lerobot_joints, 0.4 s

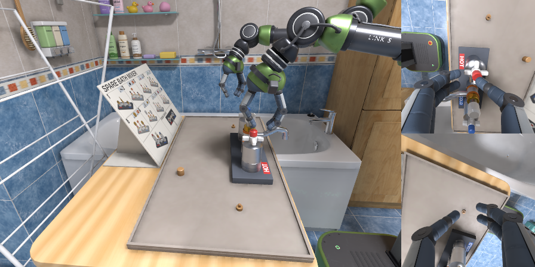R joints 13 24 67 29 -61 132, 659 -308 144, 0 0 -100, -88 -47 0, 29, tips 0 -24 146, 12 23 147, -12 23 146. L joints -17 12 89 -10 -61 -164, 591 87 172, 0 0 -100, 100 -4 0, 26, tips 0 22 145, 12 -21 147, -12 -21 147. Torso joints 791. Base. Camera 686 650 406, 11 -90 -43, -99 -11 -3
{"right_j1.pos": 13.0, "right_j2.pos": 23.7, "right_j3.pos": 66.6, "right_j4.pos": 28.6, "right_j5.pos": -61.0, "right_j6.pos": 131.5, "right_grip.pos": 23, "right_thumb_x.pos": 0.0, "right_thumb_y.pos": -23.7, "right_thumb_z.pos": 145.8, "right_index_x.pos": 11.5, "right_index_y.pos": 22.7, "right_index_z.pos": 147.1, "right_middle_x.pos": -11.5, "right_middle_y.pos": 22.9, "right_middle_z.pos": 146.1, "left_j1.pos": -16.5, "left_j2.pos": 11.6, "left_j3.pos": 88.5, "left_j4.pos": -10.3, "left_j5.pos": -61.3, "left_j6.pos": -163.7, "left_grip.pos": 21, "left_thumb_x.pos": 0.0, "left_thumb_y.pos": 22.2, "left_thumb_z.pos": 145.2, "left_index_x.pos": 11.5, "left_index_y.pos": -21.2, "left_index_z.pos": 146.7, "left_middle_x.pos": -11.5, "left_middle_y.pos": -21.5, "left_middle_z.pos": 146.5, "t1.pos": 790.8, "forward.pos": 0.0, "left.pos": 0.0, "turn_left.pos": 0.0}

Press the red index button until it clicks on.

{"right_j1.pos": 13.0, "right_j2.pos": 23.8, "right_j3.pos": 66.4, "right_j4.pos": 28.6, "right_j5.pos": -60.9, "right_j6.pos": 131.5, "right_grip.pos": 23, "right_thumb_x.pos": 0.0, "right_thumb_y.pos": -23.7, "right_thumb_z.pos": 145.9, "right_index_x.pos": 11.5, "right_index_y.pos": 22.6, "right_index_z.pos": 147.2, "right_middle_x.pos": -11.5, "right_middle_y.pos": 23.0, "right_middle_z.pos": 146.1, "left_j1.pos": -16.8, "left_j2.pos": 11.0, "left_j3.pos": 86.9, "left_j4.pos": -10.8, "left_j5.pos": -59.0, "left_j6.pos": -163.0, "left_grip.pos": 21, "left_thumb_x.pos": 0.0, "left_thumb_y.pos": 22.2, "left_thumb_z.pos": 145.1, "left_index_x.pos": 11.5, "left_index_y.pos": -22.2, "left_index_z.pos": 146.6, "left_middle_x.pos": -11.5, "left_middle_y.pos": -21.3, "left_middle_z.pos": 146.5, "t1.pos": 790.8, "forward.pos": 0.1, "left.pos": 0.0, "turn_left.pos": 0.0}
